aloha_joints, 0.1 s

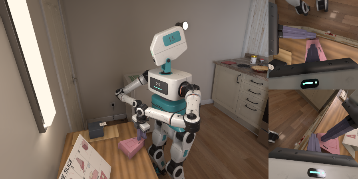R joints 56 29 -85 123 -141 53 -5, 362 100 56, 26 68 -69, 92 5 39, 0. L joints 80 42 -86 113 -94 79 -107, 411 103 73, 1 -22 -98, -5 98 -22, 0. Torso joints 383. Base. Camera 934 922 846, -49 -79 -38, -84 55 -6
[1.388, 0.736, -1.494, 1.972, -1.648, 1.373, -1.870, 0.00, 0.986, 0.512, -1.487, 2.152, -2.459, 0.920, -0.084, 0.00, 0.383, 0.000, 0.000, 0.000]

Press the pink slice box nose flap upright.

[1.401, 0.738, -1.484, 1.979, -1.637, 1.385, -1.856, 0.00, 0.986, 0.512, -1.487, 2.152, -2.459, 0.920, -0.084, 0.00, 0.383, 0.000, 0.000, 0.000]
